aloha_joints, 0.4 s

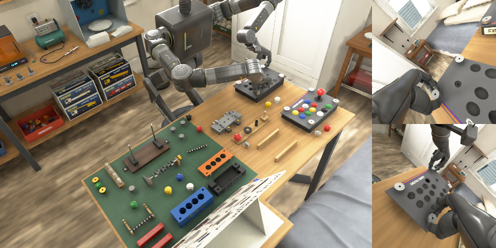R joints 92 16 -79 68 109 -73 -53, 542 23 865, 0 -1 -100, -20 98 -1, 17, tips 14 30 124, 24 63 125, 6 62 125, -10 40 60, -21 40 54. L joints 125 36 -121 126 81 -98 152, 416 217 864, 0 0 -100, -40 -91 0, 17, tips 15 -29 124, 24 -62 125, 6 -62 125, -9 -40 60, -21 -40 55. Torso joints 194. Base. Camera 1192 -866 1735, -59 40 -70, 64 77 -10
[2.181, 0.621, -2.117, 2.207, 1.417, -1.714, 2.649, 0.18, 0.015, -0.029, 0.124, 0.024, -0.062, 0.125, 0.006, -0.062, 0.125, -0.009, -0.040, 0.060, -0.021, -0.040, 0.055, 1.603, 0.283, -1.382, 1.193, 1.907, -1.276, -0.927, 0.18, 0.014, 0.030, 0.124, 0.024, 0.063, 0.125, 0.006, 0.062, 0.125, -0.010, 0.040, 0.060, -0.021, 0.040, 0.054, 0.194, 0.000, 0.000, 0.000]

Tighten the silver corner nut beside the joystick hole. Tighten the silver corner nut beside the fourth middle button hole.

[2.249, 0.870, -2.184, 2.412, 1.039, -1.431, 2.009, 0.02, 0.016, -0.047, 0.119, 0.022, -0.054, 0.123, 0.005, -0.054, 0.122, -0.010, -0.040, 0.057, -0.021, -0.041, 0.052, 1.689, 0.429, -1.544, 1.576, 1.466, -0.953, 0.136, 0.02, 0.016, 0.045, 0.120, 0.023, 0.054, 0.122, 0.006, 0.053, 0.122, -0.010, 0.042, 0.056, -0.021, 0.041, 0.051, 0.194, 0.000, 0.000, 0.000]
